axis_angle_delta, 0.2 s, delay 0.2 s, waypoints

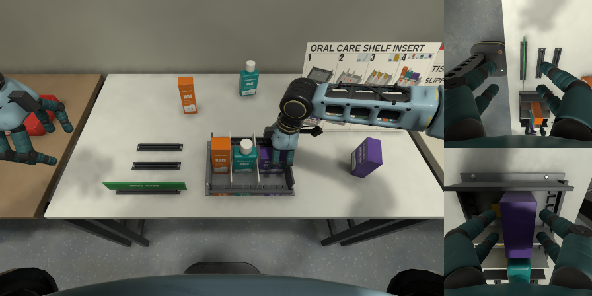R 446 -158 951, -1 1 -100, -100 -1 1, 57, tips 19 -37 131, 19 37 131, -19 37 131, -19 -37 131. L 347 331 1155, 0 0 -100, 100 -1 0, 57, tips 19 37 131, 19 -37 131, -19 -37 131, -19 37 131. Base. Head 0 57. Camera 123 1 1483, 54 0 -84, 0 -100 0

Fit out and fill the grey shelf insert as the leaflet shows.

right position: 0.0 -0.2 1.7; rotation: -0.26 0.17 -0.95 0.9; gripper: 8.3; thumb: 0.0 -1.8 0.0; index: 0.0 1.8 0.0; middle: 0.0 1.8 0.0; ring: 0.0 -1.8 0.1
left position: 0.0 0.0 0.0; gripper: 5.7; thumb: 0.0 0.0 0.0; index: 0.0 0.1 0.1; middle: 0.0 0.1 0.0; ring: 0.0 -0.1 0.0
base: 0.0 0.0 0.0
head: -0.2 0.0
